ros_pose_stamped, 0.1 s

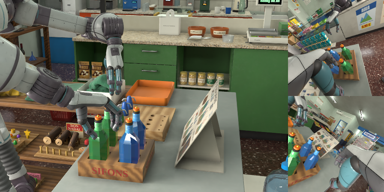R 481 -445 256, 30 11 -95, 89 32 32, 49, tips 22 23 153, 30 93 154, 6 93 154. L 502 -45 281, -5 11 -99, -22 97 12, 83, tips 21 -8 154, 34 -111 155, 9 -110 154. Camera 538 -1571 743, 6 95 -32, 100 -6 1
right_pose: {position: {x: 0.4807, y: -0.4452, z: 0.2561}, orientation: {x: 0.569, y: 0.806, z: 0.132, w: 0.095}}
right_gripper: {position: 0.0494}
right_thumb: {thumb_x: 0.0215, thumb_y: 0.0232, thumb_z: 0.1530}
right_index: {index_x: 0.0297, index_y: 0.0933, index_z: 0.1544}
right_middle: {middle_x: 0.0060, middle_y: 0.0928, middle_z: 0.1540}
left_pose: {position: {x: 0.5021, y: -0.0448, z: 0.2809}, orientation: {x: 0.112, y: -0.992, z: -0.059, w: 0.018}}
left_gripper: {position: 0.0828}
left_thumb: {thumb_x: 0.0213, thumb_y: -0.0076, thumb_z: 0.1535}
left_index: {index_x: 0.0338, index_y: -0.1113, index_z: 0.1545}
left_middle: {middle_x: 0.0091, middle_y: -0.1104, middle_z: 0.1543}

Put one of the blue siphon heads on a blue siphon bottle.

right_pose: {position: {x: 0.4804, y: -0.4457, z: 0.2556}, orientation: {x: 0.569, y: 0.806, z: 0.131, w: 0.094}}
right_gripper: {position: 0.0497}
right_thumb: {thumb_x: 0.0216, thumb_y: 0.0231, thumb_z: 0.1529}
right_index: {index_x: 0.0297, index_y: 0.0934, index_z: 0.1541}
right_middle: {middle_x: 0.0060, middle_y: 0.0926, middle_z: 0.1542}
left_pose: {position: {x: 0.5112, y: 0.0100, z: 0.2827}, orientation: {x: 0.112, y: -0.992, z: -0.052, w: 0.017}}
left_gripper: {position: 0.0639}
left_thumb: {thumb_x: 0.0213, thumb_y: -0.0181, thumb_z: 0.1535}
left_index: {index_x: 0.0338, index_y: -0.1009, index_z: 0.1546}
left_middle: {middle_x: 0.0091, middle_y: -0.1004, middle_z: 0.1543}
